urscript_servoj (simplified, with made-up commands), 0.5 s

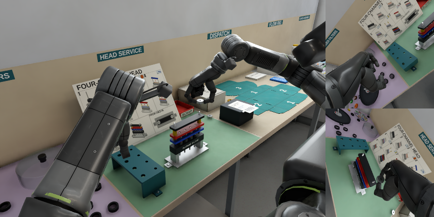R joints 109 42 -73 104 88 -77 25, 505 -101 1042, 0 0 -100, 77 64 0, 11, tips 17 29 107, 18 64 108, 6 45 62, -10 43 56, -22 42 51. L joints 121 69 -80 120 88 -85 43, 442 269 1053, 0 0 -100, -99 17 0, 16, tips 17 -25 106, 17 -69 107, 6 -43 74, -10 -41 66, -22 -39 60. Torso joints 198. Base. Camera 3 489 1390, 70 -58 -43, -65 -76 -4
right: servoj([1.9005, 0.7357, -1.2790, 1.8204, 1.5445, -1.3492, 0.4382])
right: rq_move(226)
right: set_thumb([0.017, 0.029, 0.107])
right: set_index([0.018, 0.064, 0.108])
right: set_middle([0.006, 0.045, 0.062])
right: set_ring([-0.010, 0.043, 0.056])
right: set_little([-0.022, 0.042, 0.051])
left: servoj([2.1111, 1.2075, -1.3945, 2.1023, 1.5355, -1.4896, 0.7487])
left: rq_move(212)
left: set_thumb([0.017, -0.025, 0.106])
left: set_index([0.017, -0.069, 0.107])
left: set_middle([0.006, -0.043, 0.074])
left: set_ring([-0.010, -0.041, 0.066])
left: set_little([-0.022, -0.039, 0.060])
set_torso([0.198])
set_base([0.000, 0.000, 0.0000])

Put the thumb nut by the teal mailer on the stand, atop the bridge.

right: servoj([1.8514, 0.7517, -1.2946, 1.8497, 1.5003, -1.3088, 0.4444])
right: rq_move(255)
right: set_thumb([0.017, 0.033, 0.105])
right: set_index([0.019, 0.057, 0.105])
right: set_middle([0.006, 0.045, 0.063])
